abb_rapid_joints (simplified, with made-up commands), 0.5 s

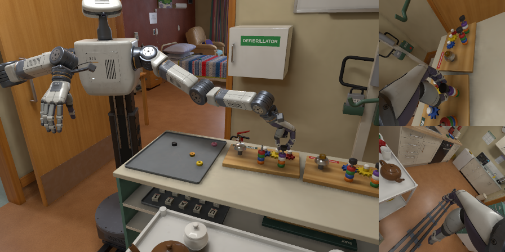R joints 88 13 -76 86 -127 90 -112, 624 21 298, 0 0 -100, 100 0 0, 96, tips 15 -12 123, 21 106 124, 4 106 125, -13 107 122, -28 104 102. L joints 47 50 9 35 -9 -80 64, 451 820 116, 0 0 -100, 28 -96 0, 20, tips 15 -29 124, 24 -64 126, 6 -63 125, -10 -40 63, -21 -39 57. Torso joints 764. Base. Camera 1474 485 640, -92 -5 -39, -4 100 -2
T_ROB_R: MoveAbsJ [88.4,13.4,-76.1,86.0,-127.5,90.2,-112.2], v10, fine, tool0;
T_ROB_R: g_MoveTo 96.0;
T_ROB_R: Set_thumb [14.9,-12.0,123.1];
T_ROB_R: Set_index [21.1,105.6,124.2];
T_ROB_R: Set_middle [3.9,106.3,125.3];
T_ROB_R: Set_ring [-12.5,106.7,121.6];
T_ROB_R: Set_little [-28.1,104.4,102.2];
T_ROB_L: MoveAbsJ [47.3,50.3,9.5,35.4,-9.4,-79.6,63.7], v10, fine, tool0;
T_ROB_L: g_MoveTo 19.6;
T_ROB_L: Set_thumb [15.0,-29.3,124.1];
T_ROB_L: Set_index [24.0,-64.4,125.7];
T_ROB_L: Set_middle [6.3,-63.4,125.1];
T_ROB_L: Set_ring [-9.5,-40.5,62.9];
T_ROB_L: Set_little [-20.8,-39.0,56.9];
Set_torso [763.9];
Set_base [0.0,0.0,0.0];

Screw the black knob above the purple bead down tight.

T_ROB_R: MoveAbsJ [88.4,13.4,-76.1,85.9,-127.5,90.2,-112.3], v10, fine, tool0;
T_ROB_L: MoveAbsJ [30.6,53.2,19.0,49.8,9.6,-71.3,34.9], v150, fine, tool0;
T_ROB_L: g_MoveTo 4.7;
T_ROB_L: Set_thumb [16.2,-41.7,120.6];
T_ROB_L: Set_index [22.8,-56.9,123.7];
T_ROB_L: Set_middle [6.1,-57.1,122.6];
T_ROB_L: Set_ring [-10.0,-40.5,58.7];
T_ROB_L: Set_little [-20.5,-39.8,52.8];
